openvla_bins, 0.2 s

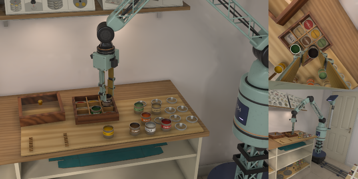R -142 22 1969, -1 88 47, 53 -39 75, 51. Camera 1066, 2 -88 -47

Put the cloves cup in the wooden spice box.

128 141 135 128 128 128 58
